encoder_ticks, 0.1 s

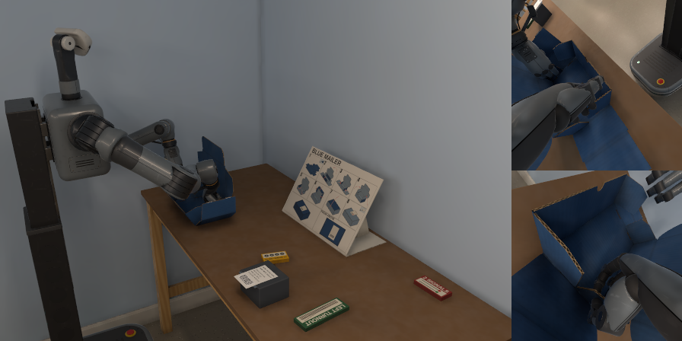R joints 47 40 -76 98 47 -50 -27, 538 -37 836, 36 -28 -89, -3 95 -32, 0, tips 18 33 107, 24 52 108, 6 45 63, -14 43 56. L joints 1 29 -11 121 44 -101 -60, 437 253 907, 7 35 -93, -4 94 35, 0, tips 67 -95 79, 27 -81 105, 6 -85 111, -16 -79 105. Torso joints 742. Base. Camera -110 -1750 1759, 40 83 -38, 90 -44 -2
2585,2501,1184,3167,2579,1475,1736,0,18,33,107,24,52,108,6,45,63,-14,43,56,2064,2380,1918,3421,2552,903,1360,0,67,-95,79,27,-81,105,6,-85,111,-16,-79,105,742,0,0,2048

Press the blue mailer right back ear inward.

2587,2493,1178,3154,2585,1474,1730,0,18,49,101,24,38,99,6,45,64,-13,43,56,2075,2379,1909,3389,2548,925,1348,0,66,-96,79,27,-81,105,6,-85,111,-15,-79,105,742,0,0,2048
